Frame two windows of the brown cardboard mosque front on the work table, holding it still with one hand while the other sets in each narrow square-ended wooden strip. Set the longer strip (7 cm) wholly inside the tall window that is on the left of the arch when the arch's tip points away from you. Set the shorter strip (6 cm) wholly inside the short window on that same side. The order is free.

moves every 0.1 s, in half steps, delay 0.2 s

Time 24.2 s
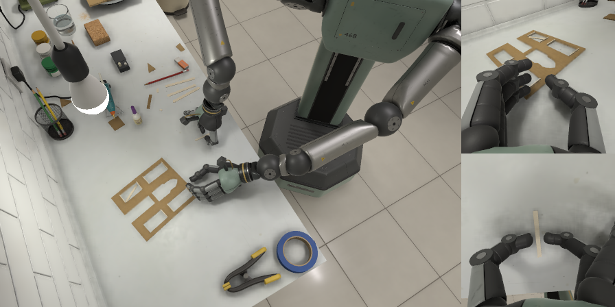C564 R480743385480598492452497588013t500484628i523602629m500515630r477603629e477621441 L475735338406531490497521598020t500520645i523482647m500482647r477482647e612701377

hold
Rt500502501m500497500
Rt500504501m500496500
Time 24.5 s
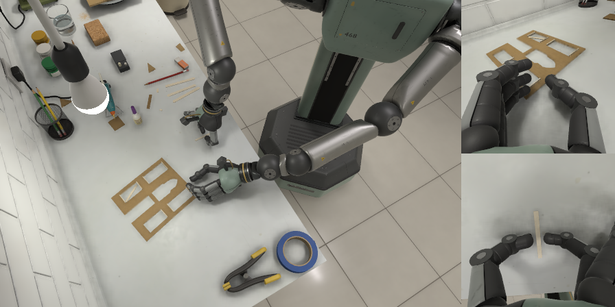C564 R480743385480598492452497588013t500484628i523602629m500515630r477603629e477621441 L475735338406531490497521598020t500520645i523482647m500482647r477481647e612701377

hold
R501504503502500501500m500496501
Rt500503501m500496501
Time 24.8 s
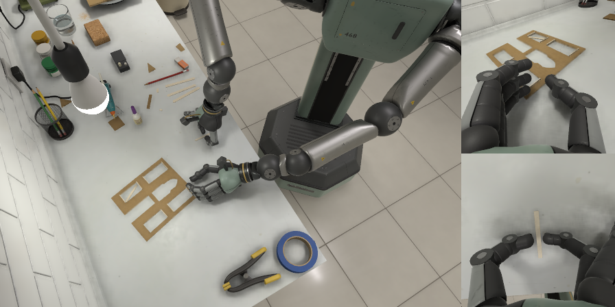C564 R480743385481598492452498588008t500487628i523602629m500512630r477603628e477621441 L475735338406531490497521598020t500520645i523482647m500482647r477482647e612701377

Rm500496501
Rt500502501m500496500
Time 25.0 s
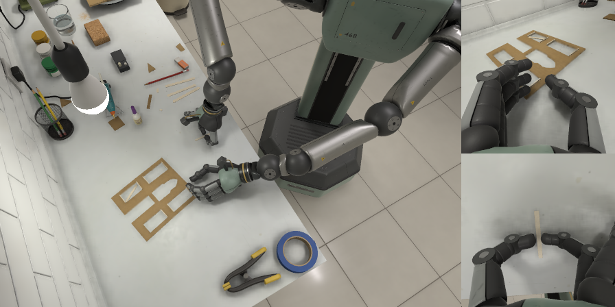C564 R480743385480598492452497588005t500488628i523602629m500511630r477603628e477621441 L475735338406531490497521598020t500520645i523482647m500482647r477482647e612701377

Rt500500501m500498500
Rt500499500i500498501r500498502 Lr500503500
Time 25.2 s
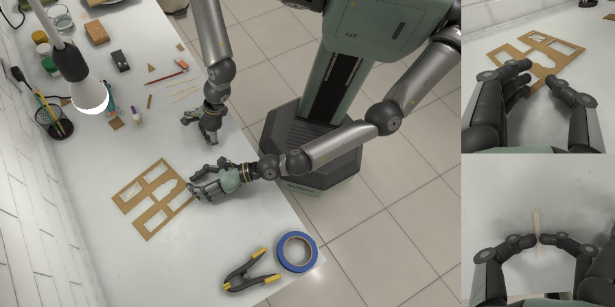C564 R480743385480598493452497588001t500489628i523602629m500508630r477603629e477621441 L475735338406531490497521598020t500520645i523482647m500482647r477482647e612701377

Ri500496503r500495504
Ri500496504r500494505
Ri500498502r500495504
R500498500i500497503r500494505
